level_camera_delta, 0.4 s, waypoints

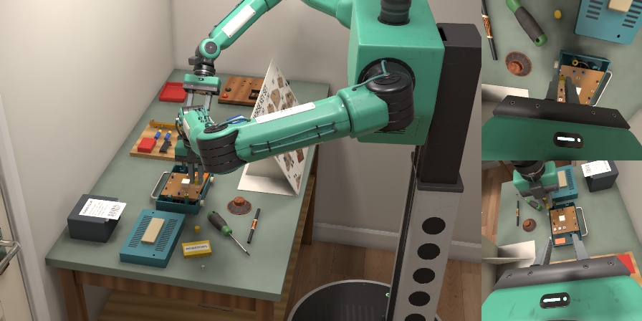R -136 1037 1824, -15 71 -69, -98 -1 21, 42. L -131 1147 1628, 0 100 0, -98 0 21, 14. Base. Camera 1245, 0 55 83, 100 0 0

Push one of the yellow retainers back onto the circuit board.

R499501500500500500500 L500528516501500500486 B500500500
